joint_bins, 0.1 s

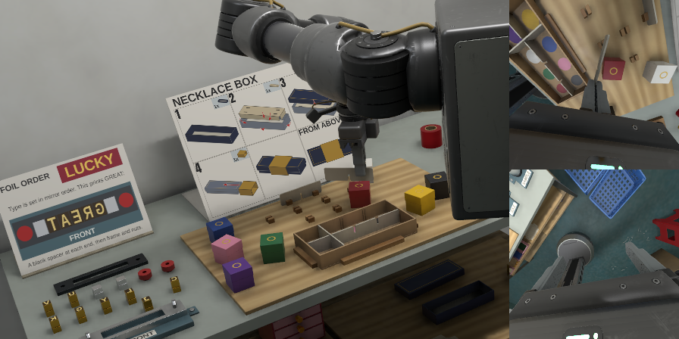R joints -31 135 41 114 -73 34 147, 445 -388 381, 0 0 -100, 0 -100 0, 110. L joints 96 44 -115 101 -69 0 46, 511 339 112, 1 0 -100, 99 -17 1, 2. Torso joints 779. Base. Camera -1021 213 832, 89 20 -41, 15 -98 -16

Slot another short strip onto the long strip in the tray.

128 128 128 128 128 128 128 255 128 131 128 142 129 124 111 0 128 128 128 128
